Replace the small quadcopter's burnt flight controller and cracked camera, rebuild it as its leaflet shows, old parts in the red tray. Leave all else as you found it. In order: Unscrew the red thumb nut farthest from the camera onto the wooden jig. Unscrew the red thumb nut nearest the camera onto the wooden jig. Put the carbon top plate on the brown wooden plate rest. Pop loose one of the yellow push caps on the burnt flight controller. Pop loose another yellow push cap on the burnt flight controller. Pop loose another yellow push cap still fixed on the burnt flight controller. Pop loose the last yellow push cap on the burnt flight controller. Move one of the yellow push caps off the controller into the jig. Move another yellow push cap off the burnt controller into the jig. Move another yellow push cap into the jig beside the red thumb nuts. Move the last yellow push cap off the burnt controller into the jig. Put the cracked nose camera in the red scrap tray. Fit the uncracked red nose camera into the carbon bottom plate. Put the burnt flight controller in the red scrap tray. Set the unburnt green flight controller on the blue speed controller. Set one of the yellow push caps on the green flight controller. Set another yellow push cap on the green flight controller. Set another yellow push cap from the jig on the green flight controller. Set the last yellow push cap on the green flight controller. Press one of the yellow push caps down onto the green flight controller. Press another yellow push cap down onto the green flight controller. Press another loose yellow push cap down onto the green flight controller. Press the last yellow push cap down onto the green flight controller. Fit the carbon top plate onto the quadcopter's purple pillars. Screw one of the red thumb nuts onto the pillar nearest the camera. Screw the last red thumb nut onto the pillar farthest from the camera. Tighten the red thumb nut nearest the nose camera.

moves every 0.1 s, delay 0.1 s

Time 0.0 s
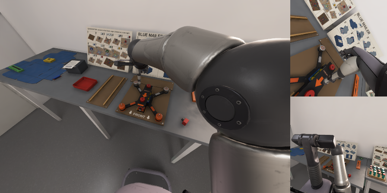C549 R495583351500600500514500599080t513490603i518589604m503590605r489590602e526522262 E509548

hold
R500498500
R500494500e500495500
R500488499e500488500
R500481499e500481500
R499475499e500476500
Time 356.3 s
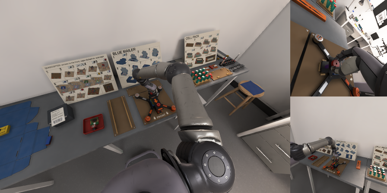C556 R513653358500600500597500475017t512524604i520553605m506555605r492536547e532569316 E478555

R499499498500544500500t505519494
R499499499500548500500
R499498499500549500500
R499498499500544500500
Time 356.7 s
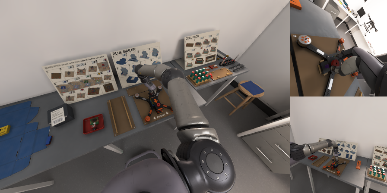C556 R513653358500600500575500434017t513525604i520554605m506555605r492536547e529576316 E478555

R499498498500536500500
R499498498500523500500
hold
hold
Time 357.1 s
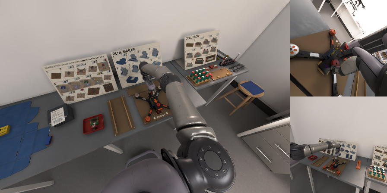C556 R513653358500600500546500411017t513525604i520554606m506555605r492536547e527582316 E478555

hold
hold
R499499498501507500500
R499499498501513500500
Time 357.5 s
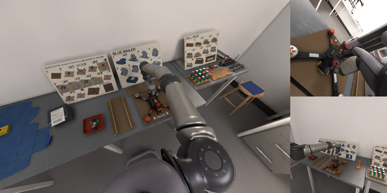C556 R513653358500600499544500410017t513525604i520554606m506555605r492536547e527583316 E478555

R499498498501518500500
R499498498500519500500
R499498499500515500500
hold
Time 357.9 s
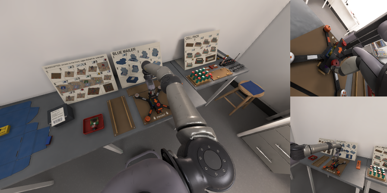C556 R513653358500600500528500404017t513524604i520554606m506555605r492536547e528584316 E478555

hold
hold
hold
R498498498500509500500
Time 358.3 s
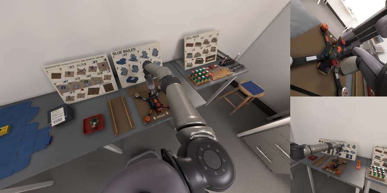C556 R513653358500600500522500403017t513525604i520554606m506555605r492536547e528585316 E478555

R498498498500517500500
R499499498500525500500
R499499498500526500500
R498498498500520500500
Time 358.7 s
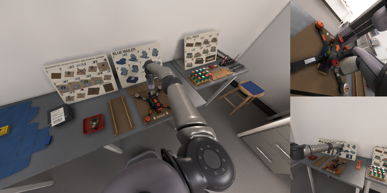C556 R513653358500600500506500400017t513525604i520554606m506555605r492536547e529585316 E478555

R498498498500512500500
R498498498500506500500
Rt505518494i498490497m499491497
hold
